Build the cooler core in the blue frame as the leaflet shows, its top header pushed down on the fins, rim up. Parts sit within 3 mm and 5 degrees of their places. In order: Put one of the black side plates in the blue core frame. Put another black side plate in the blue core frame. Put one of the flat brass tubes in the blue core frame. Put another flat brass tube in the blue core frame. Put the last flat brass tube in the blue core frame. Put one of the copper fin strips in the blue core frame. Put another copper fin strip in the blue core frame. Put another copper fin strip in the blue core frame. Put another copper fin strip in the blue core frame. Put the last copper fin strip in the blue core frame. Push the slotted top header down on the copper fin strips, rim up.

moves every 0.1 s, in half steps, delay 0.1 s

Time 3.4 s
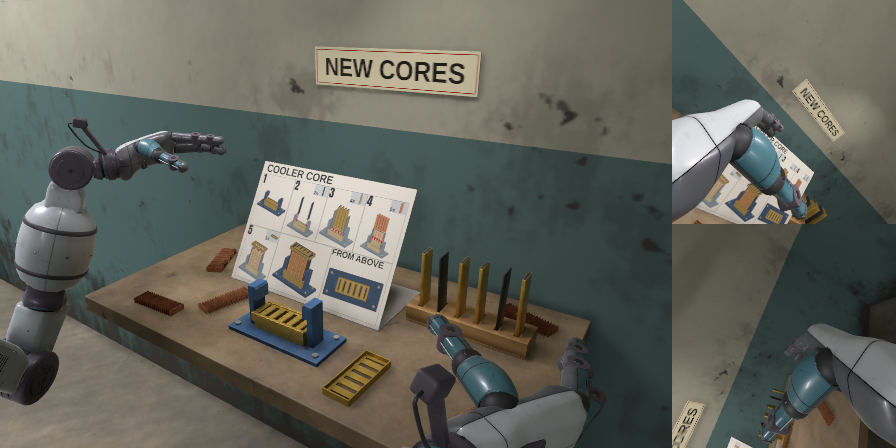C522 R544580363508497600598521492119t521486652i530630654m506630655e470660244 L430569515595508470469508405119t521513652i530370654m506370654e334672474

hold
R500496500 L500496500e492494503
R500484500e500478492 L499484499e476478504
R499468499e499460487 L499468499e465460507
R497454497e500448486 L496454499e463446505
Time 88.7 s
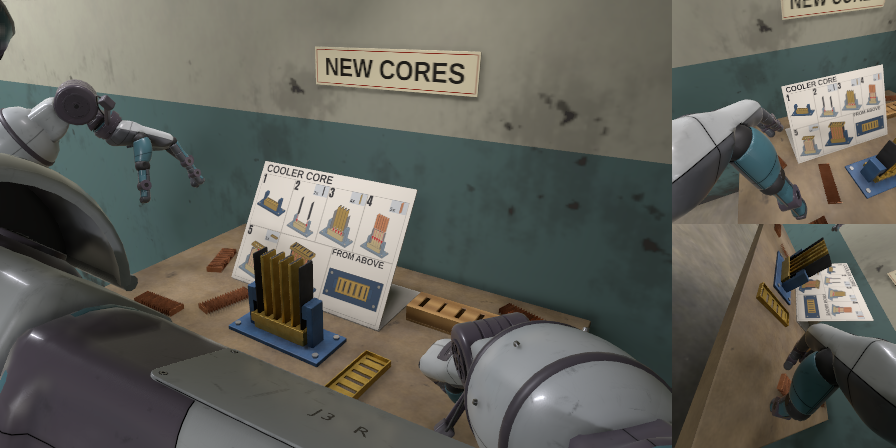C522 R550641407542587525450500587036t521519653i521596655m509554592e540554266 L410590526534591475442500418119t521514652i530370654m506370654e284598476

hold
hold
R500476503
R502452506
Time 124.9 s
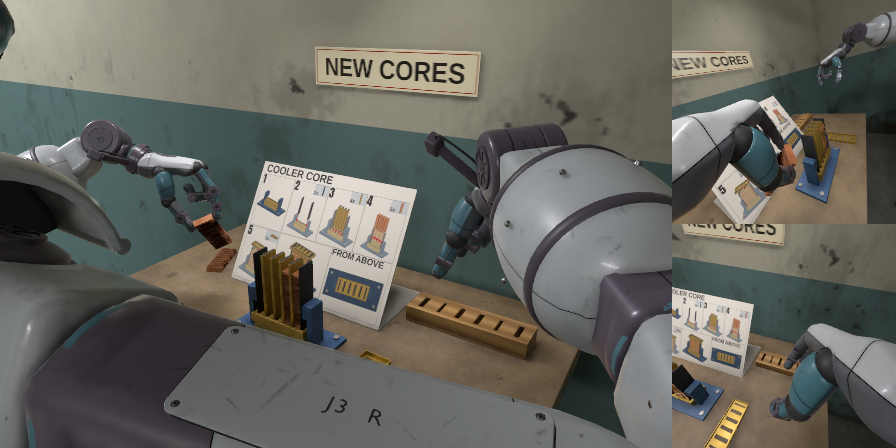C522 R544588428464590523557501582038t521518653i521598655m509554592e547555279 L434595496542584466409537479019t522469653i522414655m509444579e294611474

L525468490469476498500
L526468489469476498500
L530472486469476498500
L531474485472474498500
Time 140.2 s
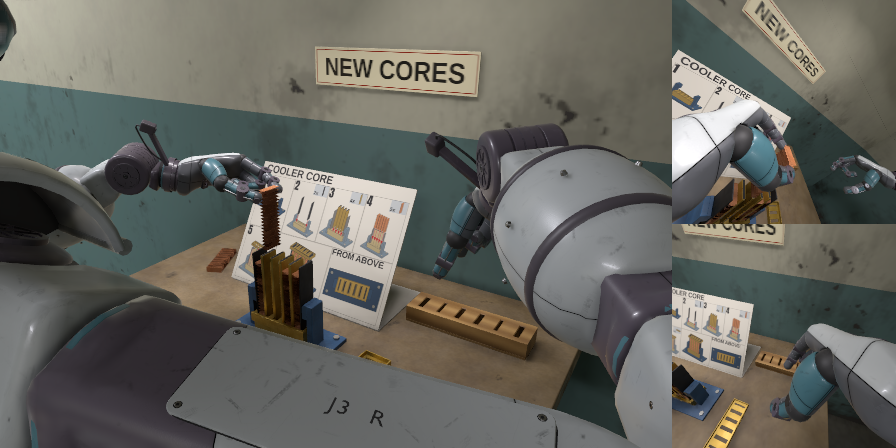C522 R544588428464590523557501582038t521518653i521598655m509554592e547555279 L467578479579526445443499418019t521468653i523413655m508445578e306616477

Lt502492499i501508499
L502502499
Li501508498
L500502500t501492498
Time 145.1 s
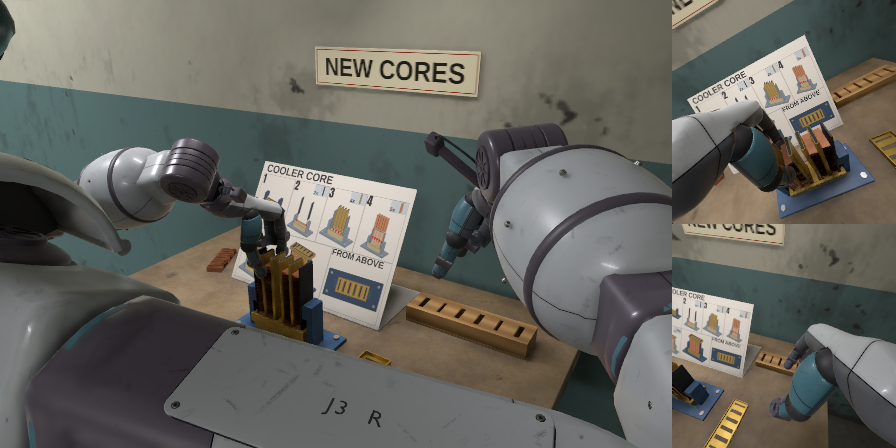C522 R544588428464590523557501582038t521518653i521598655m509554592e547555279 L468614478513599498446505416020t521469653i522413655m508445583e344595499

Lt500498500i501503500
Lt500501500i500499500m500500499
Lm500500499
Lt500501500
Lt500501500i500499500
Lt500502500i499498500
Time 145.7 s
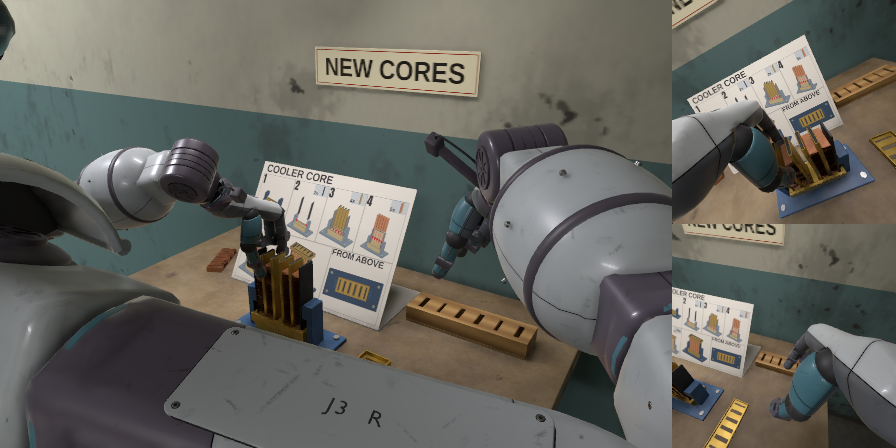C522 R544588428464590523557501582038t521518653i521598655m509554592e547555279 L468614478513599498446505416022t521470653i522411655m508445582e344595499

Lt500506500i499495500m500500501
Lt500507500m500501506
Lm500500507
Lt501503500m500500507
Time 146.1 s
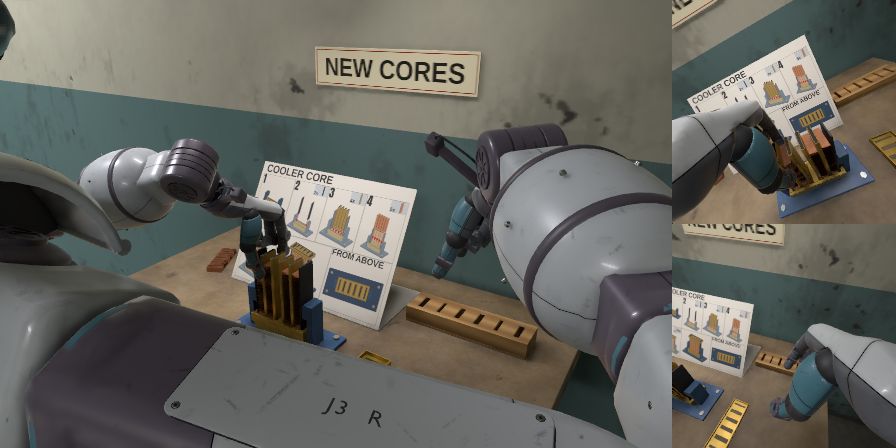C522 R544588428464590523557501582038t521518653i521598655m509554592e547555279 L468614478513599498446505416029t521476653i521407655m508446586e344595499

Lm500500505
Lm500500503
Lm500500502
hold
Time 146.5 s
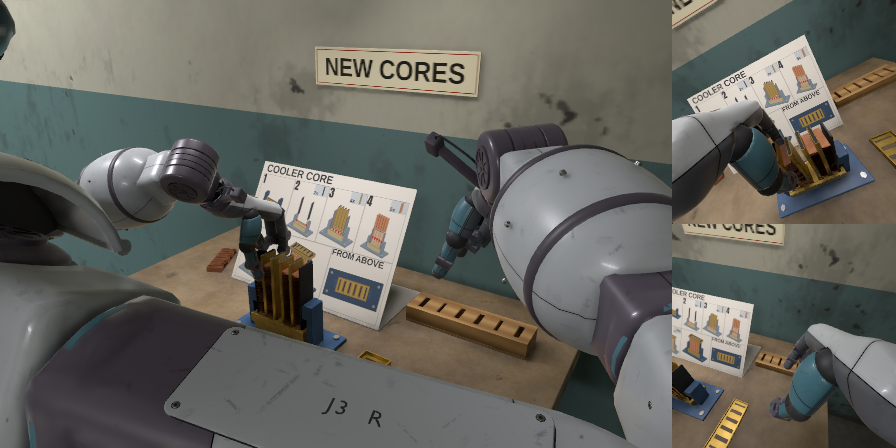C522 R544588428464590523557501582038t521518653i521598655m509554592e547555279 L468614478513599498446505416031t521478653i521406655m508446592e344595499

Lm500500501
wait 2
L500484500
L500460500
L496432505501504502500
L490412514504510502500e501448519
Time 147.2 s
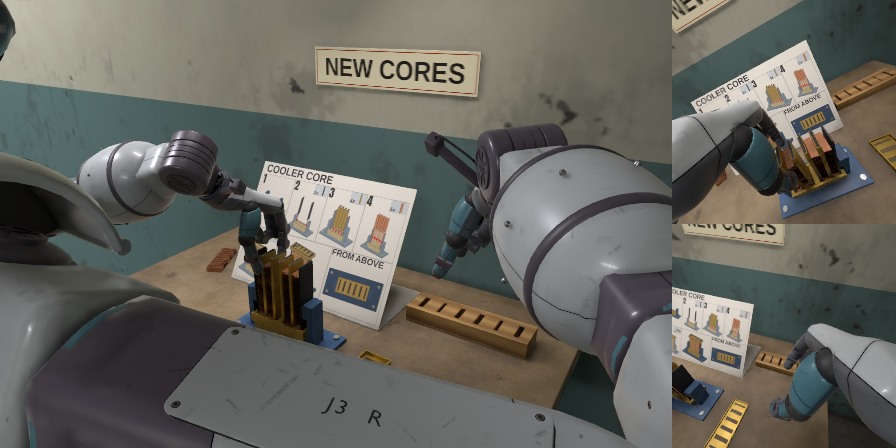C522 R544588428464590523557501582038t521518653i521598655m509554592e547555279 L468607478513599498445505416031t522478653i521406655m508446593e345592500

L477422536508518504500
L459454563512524506500
L448496582516530508500
L446522586516532508500
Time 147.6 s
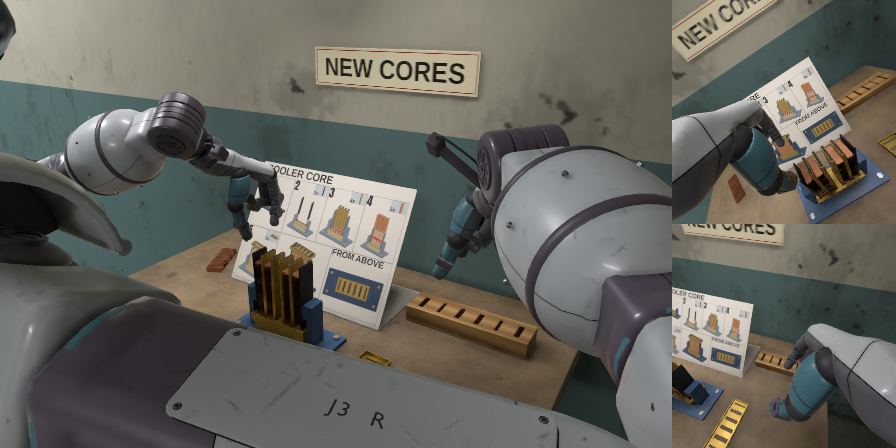C522 R545588428464590523557501582038t521518653i521598655m509554592e547555279 L461596489509600504432509427031t522478653i521406655m508446593e334583502

L449536580516534508500e394484485
L453540575516534508500e401482482
L453538572517534507500
L452538571517532507500
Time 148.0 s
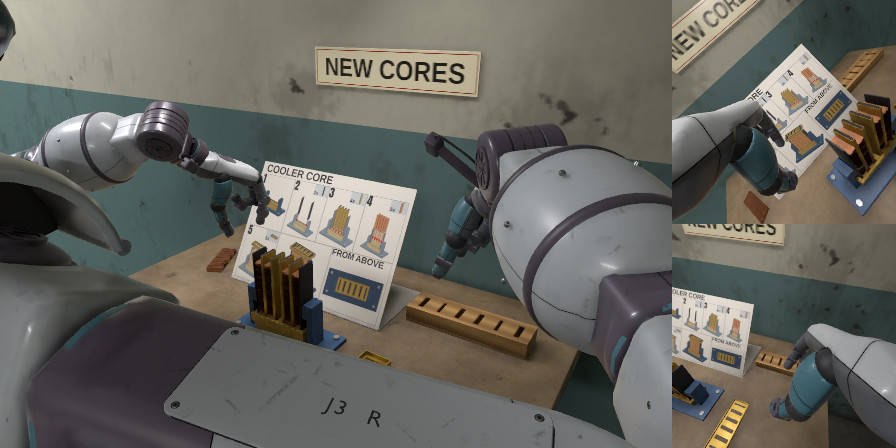C522 R544588428464590524557501582038t521518653i521598655m509554592e547555279 L451603505504599514416511447031t522478653i521406655m508446593e314579499

L451540569516532508500
L454538570516534508500
L455536571516534508500
L454538570516532508500
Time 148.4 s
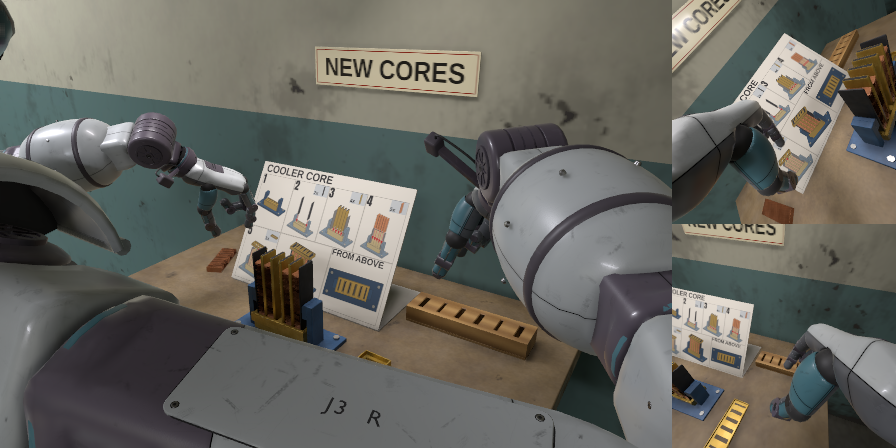C522 R544588428464590523557501582038t521518653i521598655m509554592e547555279 L441611520502597525405510469031t522478653i521406655m508446593e301577494

L452538571517532507500e449480480
L452538574517534507500e456478483
L450542575516534508500
L450552575516532508500
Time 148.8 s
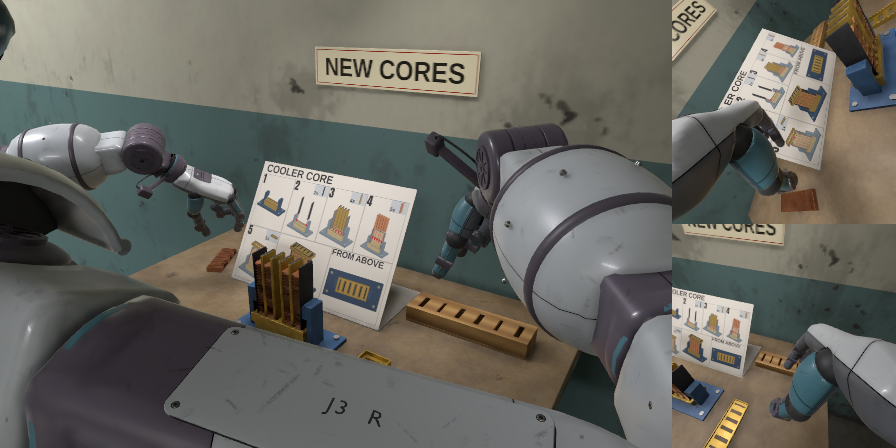C522 R544588428464590523557501582038t521518653i521598655m509554592e547555279 L431619535504593535400507494031t522478653i521406655m508446593e292573491

L456568566516530508500
L465582554516530508500
L477582533512524506500
L489570515508512504500
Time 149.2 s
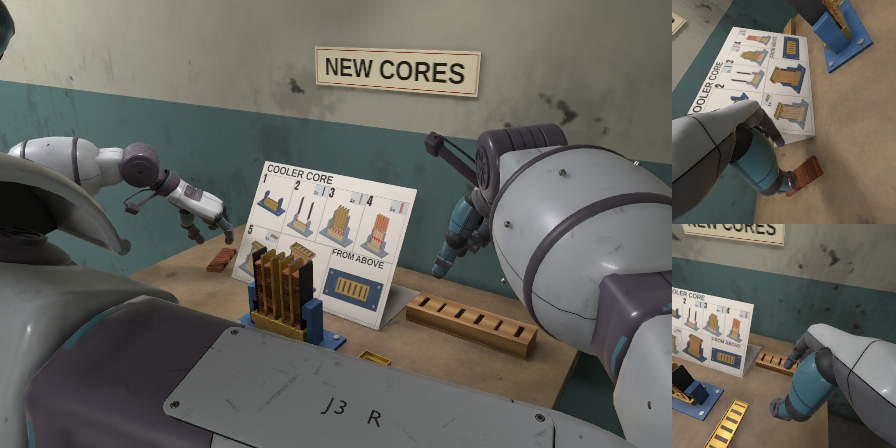C522 R544588428464590523557501582038t521518653i521598655m509554592e547555279 L424634546507590543401501514031t522478653i521406655m508446593e290575489

L497544502504504502500
L500518500
hold
hold
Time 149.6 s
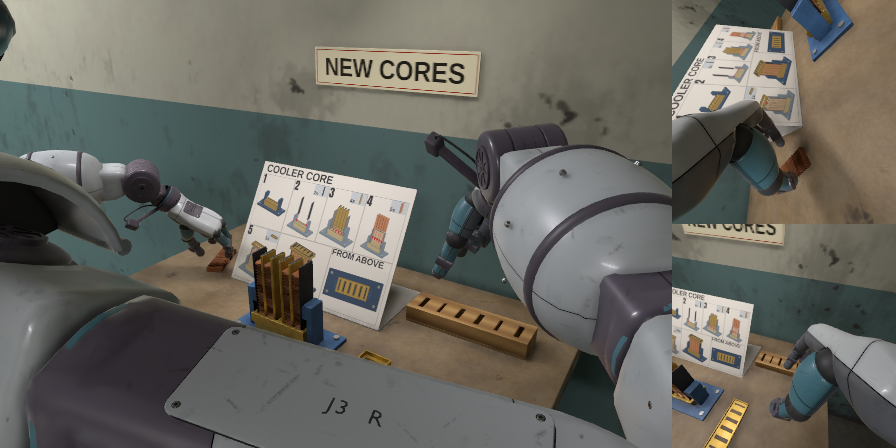C522 R544588428464590523557501582038t521518653i521598655m509554592e547555279 L423640547507589545401500516031t522478653i521406655m508446593e290577488

L502502499t500499500i500502499
L500512497
L502524496499498498500i500501500
L502532496e503504500
L500536497
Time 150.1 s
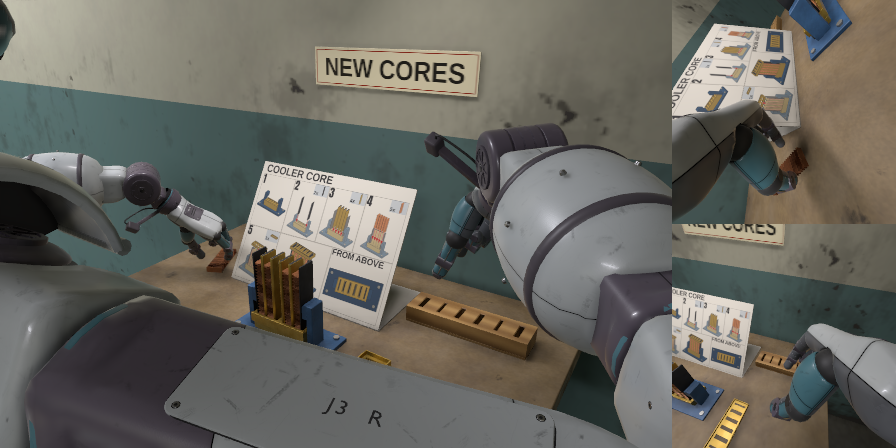C522 R544588428464590523557501582038t521518653i521598655m509554592e547555279 L424643546507589544401500515030t522477653i522407655m508446593e290578488

L499530498
L500524500t500499500i501503500
L500512500t500495500i501506500
L500508500i501506500
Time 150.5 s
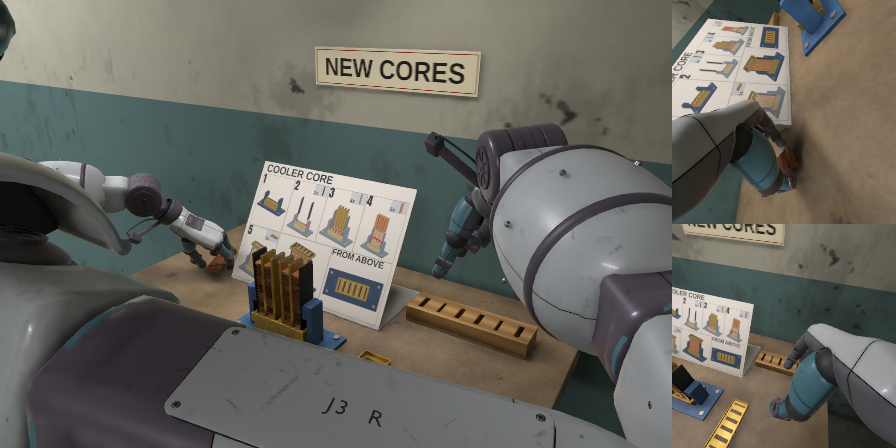C522 R544588428464590523557501582038t521518653i521598655m509554592e547555279 L424648546507589544401500515030t521477653i522408655m508446593e291579488

Li500506500
Lt501496500i501506500
Lt501496500i501507500
Lt501495500i501508500
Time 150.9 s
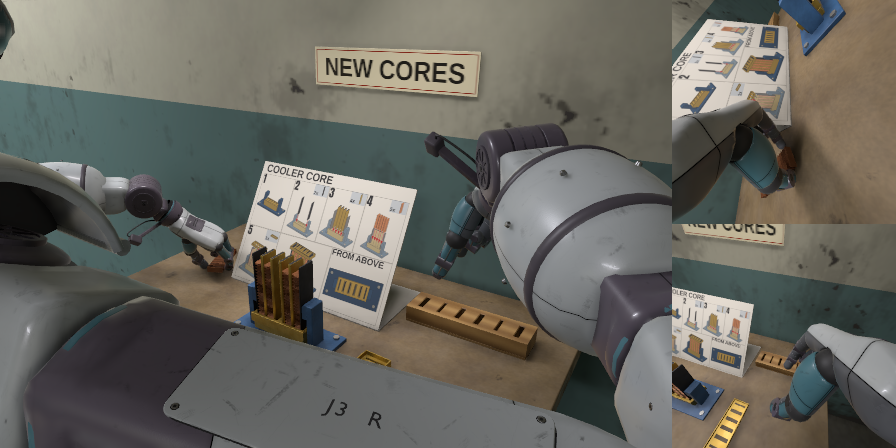C522 R544588428464590523557501582038t521518653i521598655m509554592e547555279 L424648546508589545401501515024t521473653i522412655m508446593e291579488

Lt500495500i501508500
Lt501497500i501506499
Lt501491498i502513497m500500498
Lt502485496i503519494m500501496
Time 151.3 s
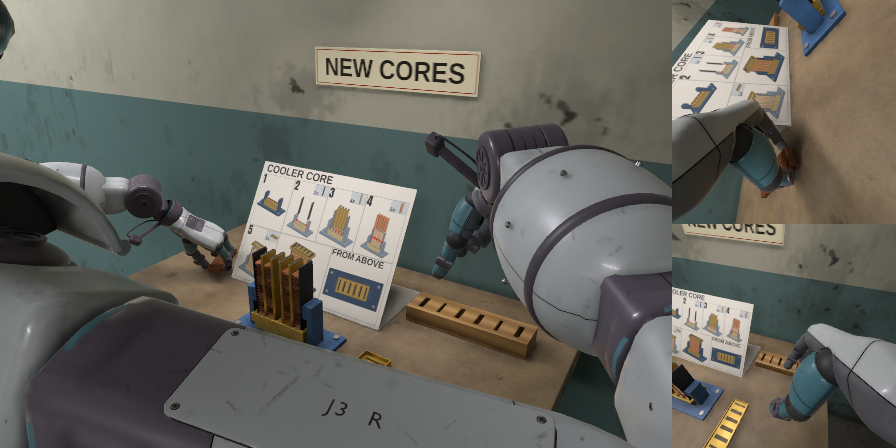C522 R544588428464590523557501582038t521518653i521598655m509554592e547555279 L424648546508589545401501515021t521471654i522414656m508446593e291579488

L497504500t502482495i503520494
L501478494497498502500t502481496i503520495m500500496
L507450485494496499500m500500496
L514424465485492493500m500500496
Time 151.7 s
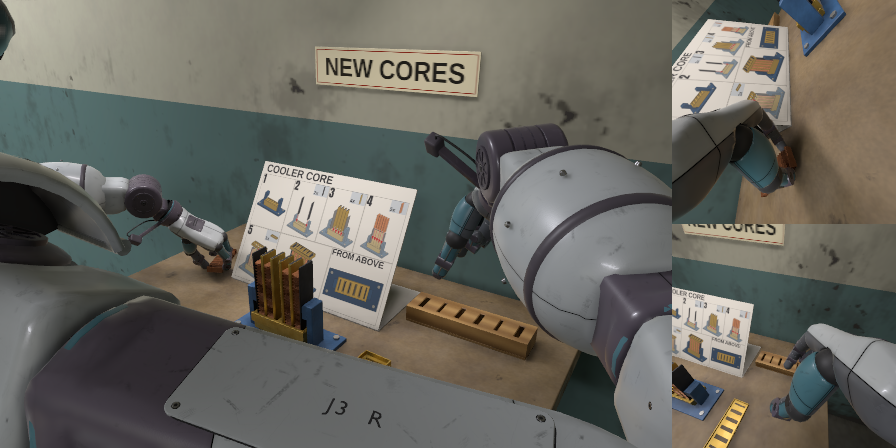C522 R544588429464590523557501582038t521518653i521598655m509554592e547555279 L424646545507590544401501514019t521471653i523416655m509446588e290578488

L519420444474486491500t501486498i502514497m500500496
L522424435467482489500t501491498i501509498m500500496
L522434435466482487500t502488498i502511498m500500496
L520444439465482486500t502486497i502513497m500500496
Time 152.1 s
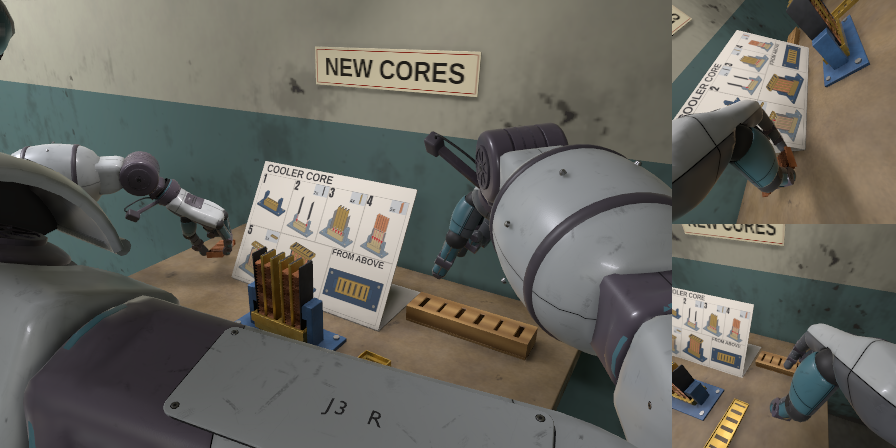C522 R544588428464590523557501582038t521518653i521598655m509554592e547555279 L428631533510595528400509503020t521471653i523416655m509446583e289575488

L519446440465482486500t502484497i502515497m500499497e492484499
L520448442467480484500t501483496i502517495
L520448442468480486500t502481496i503519495m500498499
L518452443466482487500t502480496
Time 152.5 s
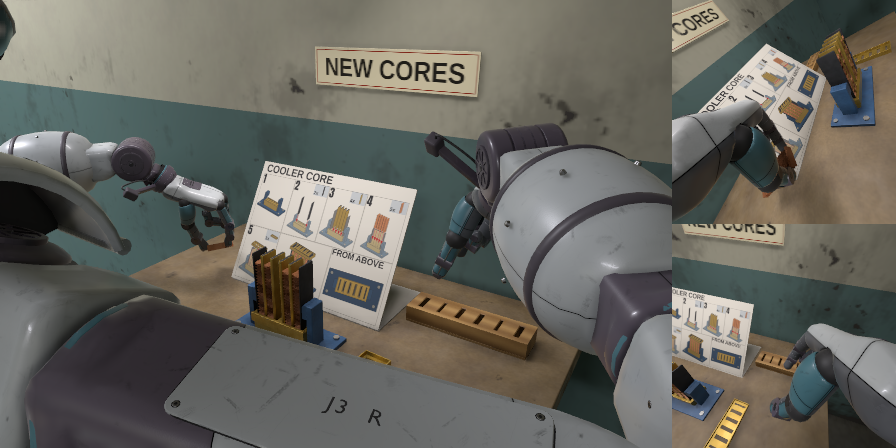C522 R544588428464590523557501582038t521518653i521598655m509554592e547555279 L433619520518598508403519486020t521471653i523417655m509445579e287573487

L518452446466482487500t502480495
L517454448467482484500
L518452450467482484500
L521452450467482484500
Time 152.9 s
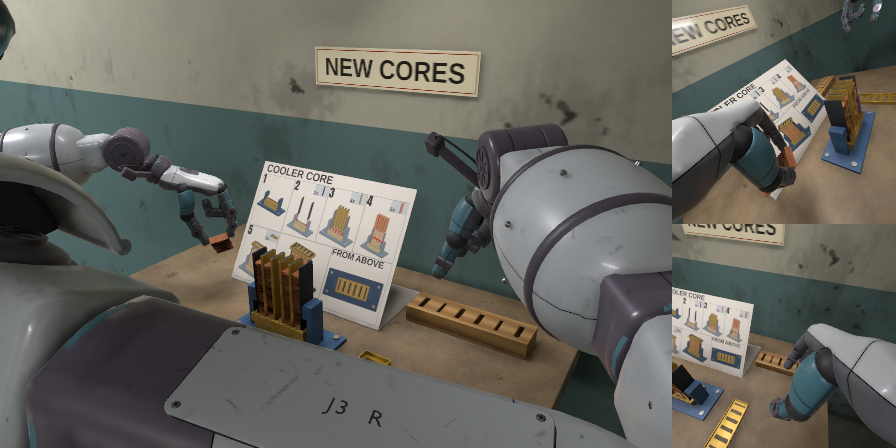C522 R544588428464590523557501582038t521518653i521598655m509554592e547555279 L437610509527595488408523469020t521471653i523416655m509444579e285572487

L526450454468482486500
L529452457466482487500
L533452460466482487500e506500505
L537450462467482484500e510500507
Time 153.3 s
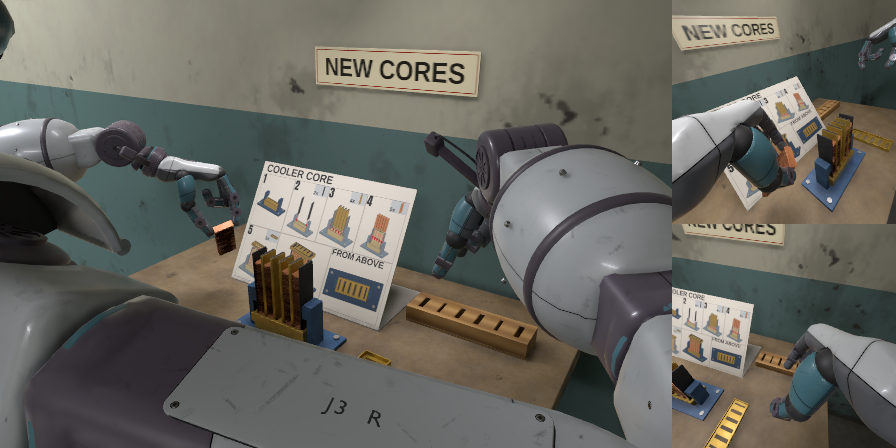C522 R544588428464590523557501582038t521518653i521598655m509554592e547555279 L443599499539587471415522452020t521471653i523416655m509444579e286572487

L539448465467482484500
L542448465468482486500
L544446466468482486500
L547446466468480486500
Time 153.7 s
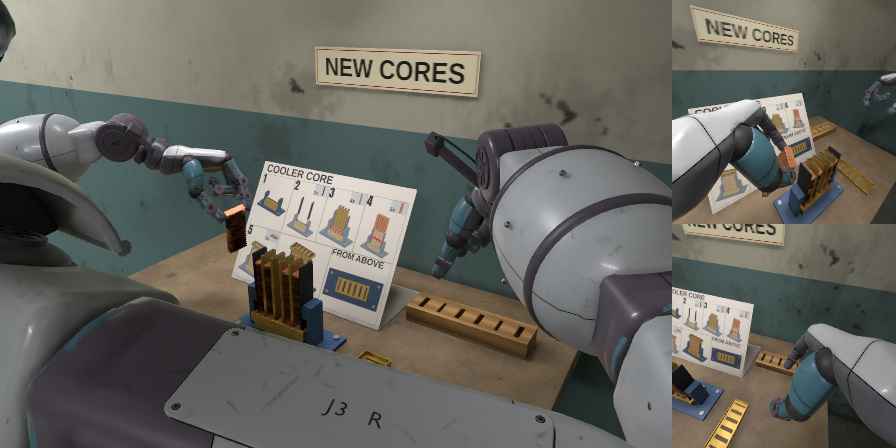C522 R544588428464590523557501582038t521518653i521598655m509554592e547555279 L452588491552575458425517437020t521471653i523416655m509444579e291574490

L549444465467480484500
L551442461467482484500
L554446459468482486500
L559466455471482486500
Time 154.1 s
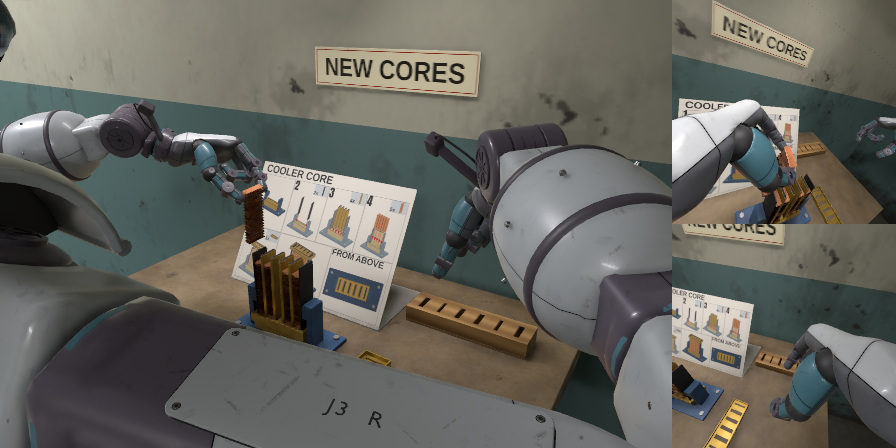C522 R544588428464591523557501582038t521518653i521598655m509554592e547555279 L462575483565558451435508424020t521471653i523416655m509444579e300579493

L562494456474484487500e564550511
L542526470483490493500
L518542487
L500534500
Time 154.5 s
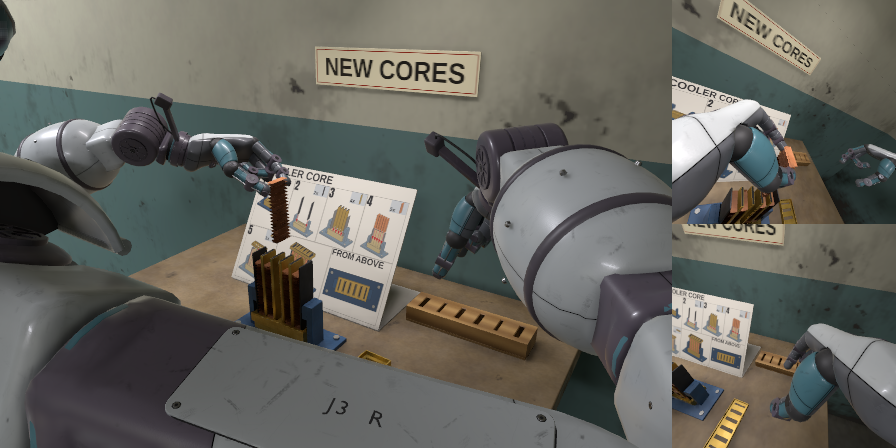C522 R545588428464590523557501582038t521518653i521598655m509554592e547555279 L473575476573546449443499418020t521471653i523416655m509444579e308587494

L497514500t502486498i501513497
Lt502491498i500509498
hold
Lt502490498i501509498
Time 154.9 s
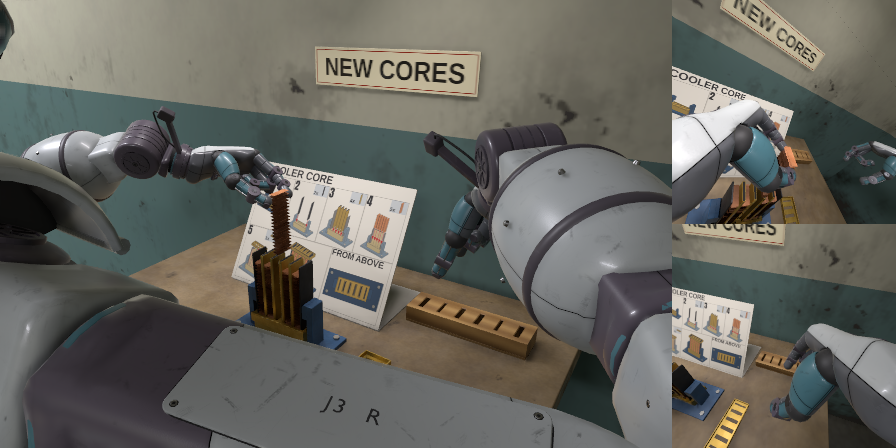C522 R544588428464590523557501582038t521518653i521598655m509554592e547555279 L473578476573546449443500418021t521471653i523416655m509444579e308588493

hold
L498506501t501491499i501508499
L497518502504498502500t501492499i501507499
L498526501m500501501
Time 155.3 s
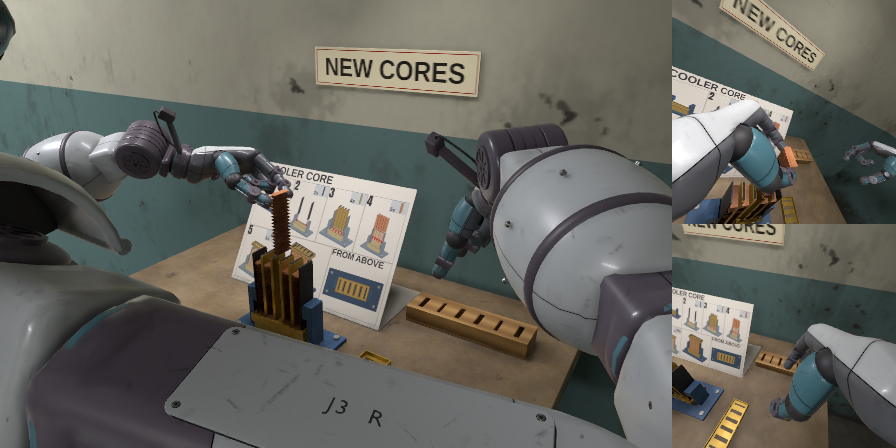C522 R544588428464590523557501582038t521518653i521598655m509554592e547555279 L473579476573546449443500418021t522471653i522416656m509444579e308589493

L499528498t501493499m500501502
L500522500502500503500i501507498
L500512500507500510500m500500502
L502502499514500517500m500500502
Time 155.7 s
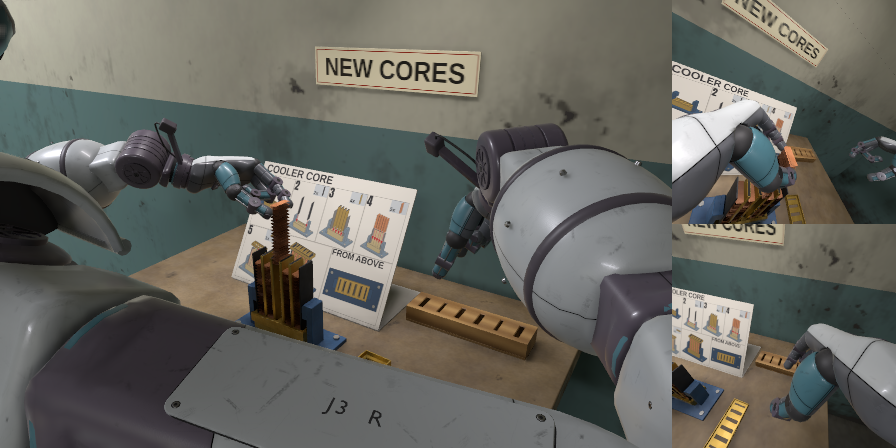C522 R544588428464590523557501582038t521518653i521598655m509554592e547555279 L472584476572549451444501417021t522472653i523416655m509445580e308590493

L505500497520500525500
L505498497524498530500t501492499i501508499
L505498497525498531500t501491498i501509498m500500499e554458531
L505498497524500534500t500490498i501510498m500500498
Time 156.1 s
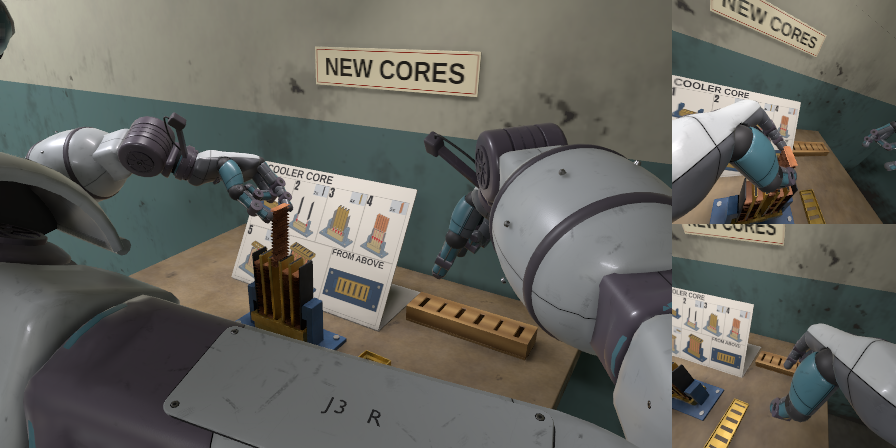C522 R544588428464590523557501582038t521518653i521598655m509554592e547555279 L473585476563567459444502417021t522471653i523415655m509445582e316584498

L505500497524500534500t500489498i501511498m500499497
L507500495524500534500t501488498
L507500495526500533500
L507500495526500533500t501489498i502511497
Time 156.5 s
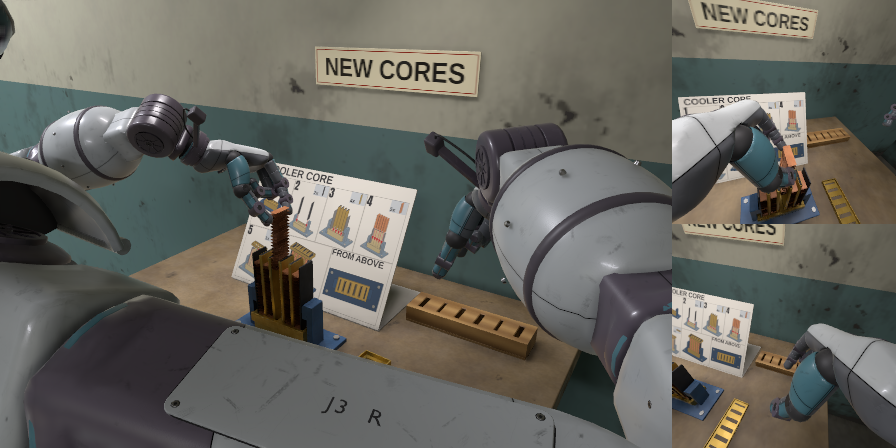C522 R544588428464591523557501582038t521518653i521598655m509554592e547555279 L473586476545585472443503418021t522471653i522416655m509444579e329576503

L507502495526500533500i502512497e580452519
L508502494526500533500e579450518
L507502493524500534500
L507502493522500531500
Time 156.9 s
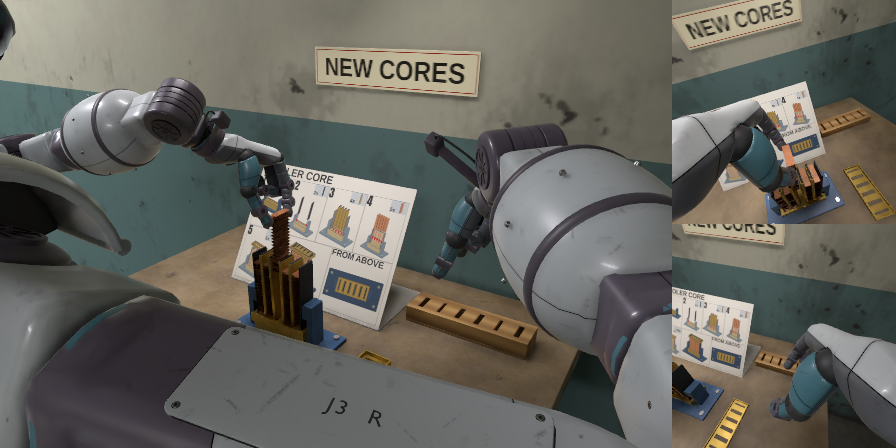C522 R544588428464591523557501582038t521518653i521598655m509554592e547555279 L473587475525596488442505418021t522471653i523416655m509444579e345567507

L507504495517500524500
L503504498513500515500t500491498i501510498
L500500500t500492498i501509498
Lt499495499i500506499m500500501
